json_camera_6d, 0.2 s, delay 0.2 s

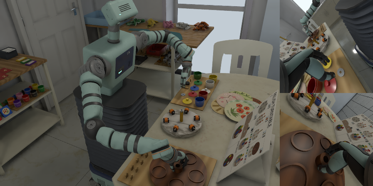R 165 323 1049, 7 85 53, 86 -32 40, 31, tips 13 17 104, 21 61 105, 5 61 105. L 281 -53 1553, 7 84 53, 25 -53 81, 32, tips 12 -17 104, 20 -61 105, 5 -61 105. Base. Camera 1637, -7 -84 -53
{"right": {"position": [0.165, 0.323, 1.049], "rotation": [-0.511, -0.425, 0.747, 0.857, -0.319, 0.404], "gripper": 0.031, "thumb": [0.013, 0.017, 0.104], "index": [0.021, 0.061, 0.105], "middle": [0.005, 0.061, 0.105]}, "left": {"position": [0.281, -0.053, 1.553], "rotation": [-0.967, -0.073, 0.245, 0.245, -0.531, 0.811], "gripper": 0.032, "thumb": [0.012, -0.017, 0.104], "index": [0.020, -0.061, 0.105], "middle": [0.005, -0.061, 0.105]}, "base": [0.000, 0.000, 0.000]}

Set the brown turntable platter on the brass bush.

{"right": {"position": [0.165, 0.277, 1.038], "rotation": [-0.511, -0.425, 0.747, 0.857, -0.320, 0.405], "gripper": 0.015, "thumb": [0.015, 0.043, 0.096], "index": [0.018, 0.046, 0.102], "middle": [0.005, 0.048, 0.101]}, "left": {"position": [0.281, -0.053, 1.553], "rotation": [-0.967, -0.073, 0.245, 0.245, -0.531, 0.811], "gripper": 0.032, "thumb": [0.012, -0.017, 0.104], "index": [0.020, -0.062, 0.105], "middle": [0.005, -0.061, 0.105]}, "base": [0.000, 0.000, 0.000]}
